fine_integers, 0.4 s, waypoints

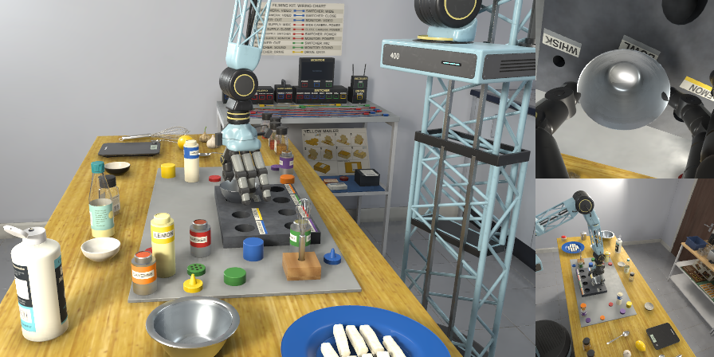R 613 -140 976, 0 0 -100, -1 100 0, 97, tips 0 -64 176, 30 104 172, 0 56 178, -30 104 172. Base. Camera 1219 1116 1455, -46 -83 -31, -88 48 2
61265,-14009,97614,90,-31400,-44,9707,0,-6394,17606,3034,10397,17198,0,5643,17824,-3034,10400,17196,0,0,0

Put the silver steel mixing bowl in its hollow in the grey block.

61266,-14004,97803,91,-31401,-45,10110,0,-6684,17709,3034,10254,17301,0,5885,17825,-3034,10258,17298,12,0,0
